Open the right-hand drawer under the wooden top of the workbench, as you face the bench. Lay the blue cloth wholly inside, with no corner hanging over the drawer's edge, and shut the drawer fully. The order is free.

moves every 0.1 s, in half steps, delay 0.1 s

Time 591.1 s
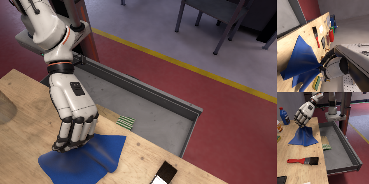C557 R447625295461572443582500443000t526566673i529591676m505572679r482578672l461581655e386544429

R503486508500496502500
R506470515500492504500
R511452521499490504500
R511444525499486504500
R514440529501484506500
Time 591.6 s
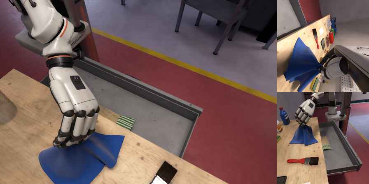C557 R449620297462571440585502448000t526566673i529591676m505572679r482578672l461581655e385542431

R514442529501484506500
R520448534501482506500
R523462539503480506500
R528478547505478507500
R531488553505476509500
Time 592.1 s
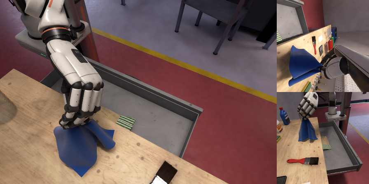C557 R455606305469569434593507463000t526567673i529591676m505572679r482578672l461581655e381538438

R533496554505476507500
R533498556505476507500
R533500558505474507500
R535498558505472505500
R535500558505472505500
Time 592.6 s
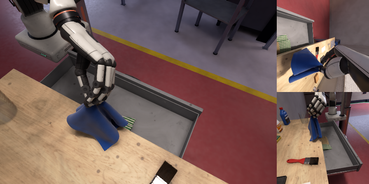C557 R464605320479568430598516486000t527569673i529592676m505569677r482578672l461581655e379535444

R533500558505472505500
R533500558502472504500m500499500
R533500558502472502500t499514494
R533500556502472502500
R531500555502472502500
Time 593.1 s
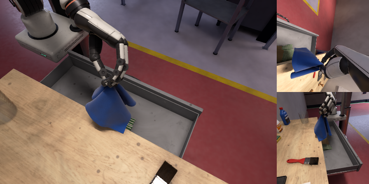C557 R475605335495569427597520512000t526572671i529594677m506562674r482578672l461581655e377533449

R531506553500472500500
R526514545500474500500
R518530534502476502500
R511546525504476501500
R506558515504480501500
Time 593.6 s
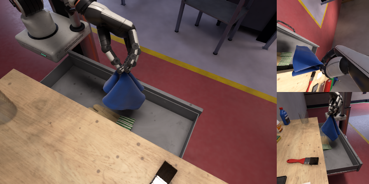C557 R484608348512568428591522536000t526573671i529595677m506562674r482578672l461581655e376533452

R505564509504482501500
R505572505504486501500
R506582501504490501500
R510586497504494500500
R513592494
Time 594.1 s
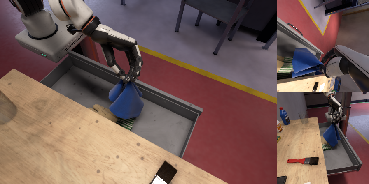C557 R486627351521571433584522550000t526573671i529596677m506562674r482578672l461581655e381535446

R519592490502498500500
R527588487
R538580479502500500500
R545576474502500500500
R551572473502500500500
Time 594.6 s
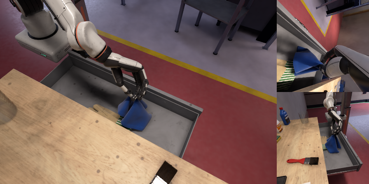C557 R493652347522573435583522551000t526573671i529596677m506562674r482578672l461581655e392544434

R555572471502500500500
R557568469502498500500
R555564471502498500500
R551558471502500498500
R551554473502500498500
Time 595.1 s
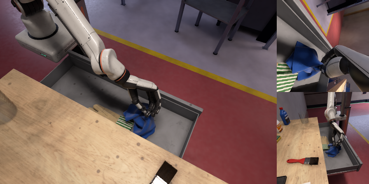C557 R508672339520575437583522552000t526573671i529596677m506562674r482578672l461581655e407560422

R549552474502498498500
R547550474502498498500
R537542477
R528528484500500498500
R515512492
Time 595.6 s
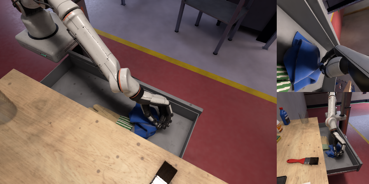C557 R521687332520577439583520553000t526573671i529596677m506562674r482578672l461581655e416579414

hold
R500496502
hold
hold
R498500500t498511494m500501500
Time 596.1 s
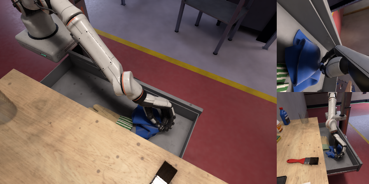C557 R523689331520577439583520553000t526573671i529596677m506562674r482578672l461581655e418583413

Rt497499499i500491498m500509502r500505501l500505500
Rt496479504i501496500m500517502r500511500l500510500
Rt496471505i501499501m498534507r501510499
Rt497473504m500526504r500511500l501511500
Rt498478502m500515501r500508500l500508500
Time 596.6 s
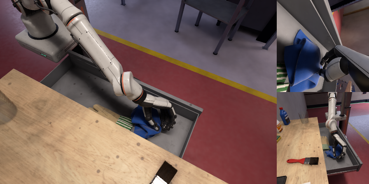C557 R523689331520577439583520553018t522551675i530593678m505588679r483588672l461591655e418583413

Rt499490501l500506500
Rt500496501m500500499
R498492502
R498476502t500501500
R500458504498500500500
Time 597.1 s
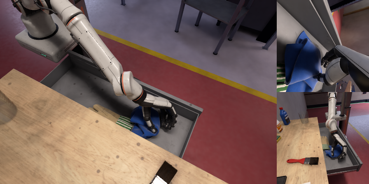C557 R523688331520577439583520553035t521538677i530594678m506595678r482595672l461598655e417583413

R500436504496500499500
R499422508496500499500
R498414512494500499500
R496412519494500499500
R492418529494500499500
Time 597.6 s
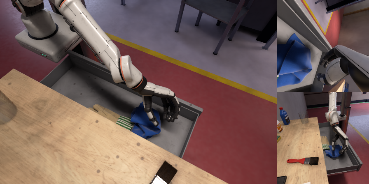C557 R523669333522573436583521552035t521538677i530594678m506595678r482595672l461598655e414572418

R488426536494500499500
R488440536494500499500
R490456530496500499500
R494478517
R497494504
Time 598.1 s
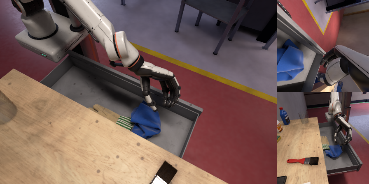C557 R521653341524569432583522551035t521538677i530594678m506595678r482595672l461598655e408558427

hold
hold
hold
R497498504t500501500m500499500l500499500
R495496523502498504500t500505500i500495500m500495500r500496500l500495500
R490494550507494509500m500495500
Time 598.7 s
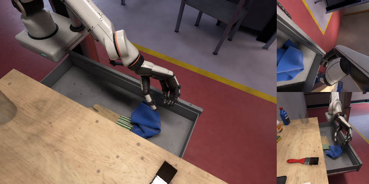C557 R521653342523570432583522551034t521539677i530594678m506594678r482595672l461597655e408557428

R485492576510492513500t500505500i500495500m500495500r500496500l500495500
R481492593510492517500t500504500i500495500m500495500r500496500l500494500
R479496603511490521500t500504500i500495500m500495500r500496500l500494500
R477500606511490525500t500504500i500495500m500495500r500496500l500494500
R473506604509492527500t500504500i500495500m500495500r500496500l500494500
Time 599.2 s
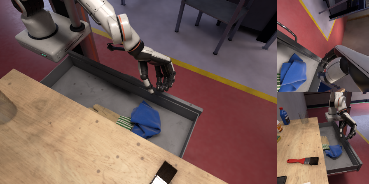C557 R517652362519577439575528559019t521546677i530586678m506586678r482588672l461589655e405550435

R471510606509492527500t500504500i500495500m500495500r500496500l500494500
R469516605508494529500t500504500i500495500m500494500r500496500l500494500
R466520603506494532500t500505500i500495500m500494500r500496500l500494500
R469528595502494532500t500505500i500495500m500494500r500496500
R468542587500496534500t500505500i500495500m500495500r500496500
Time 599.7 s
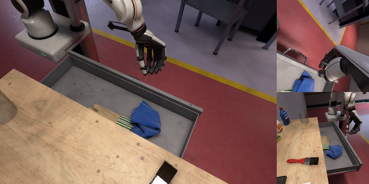C557 R508656390503583444562542566005t522552677i530578678m506578678r482582672l460579655e405546445

R469562574498500536500t500505500r500496500
R471578560495500537500t500505500r500496500
R472588550493502537500t500507498i499495499m500498499r500495500
R473584540490502535500t501514495i499491497m500496498r500497500
R473570524486500530500t501512495i499492496m500497498
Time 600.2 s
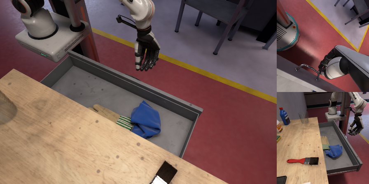C557 R498676409474576440541565564000t521559677i530574679m506572678r482575673l461577655e420556451

R472552503483500522500t501507497i500495497m500499499
R472532483482500516500t500501499i500497499m500501500
R471514463483500512500i500497500
R467506448483500510500
R457508431485500510500t501509497i499491497m500497499
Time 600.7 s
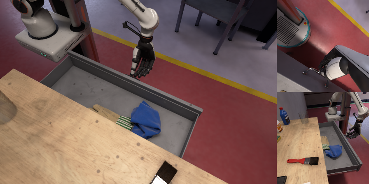C557 R491685407462561430529579553000t521561675i530575679m506572677r482574672l461577655e426562453

R449510418487500508500t502510497i499490497m500494499r500496500l500496500
R444510406489500505500t501506499i499493498m500495499
R444508404489500505500t501504499i499495498m501496499
R444506404489500507500
R444506404489500507500
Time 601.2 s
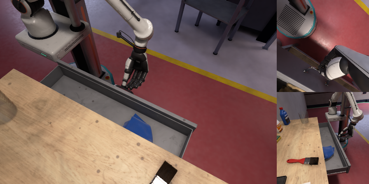C557 R480685386458549423524587543000t520559676i530573679m505571678r482571673l460573655e424563446

R442506404489500505500
R442506404489500505500
R444506406491500505500
R444506406491500505500
R446506410491500505500
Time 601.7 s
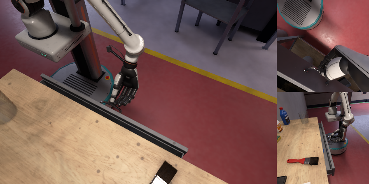C557 R466686361455538419518592533000t520558676i530573678m506571678r482570672l460573655e422565436

R450504420491498505500
R457504433493498505500
R467502448
R473500459498500500500
R478500468498500500500
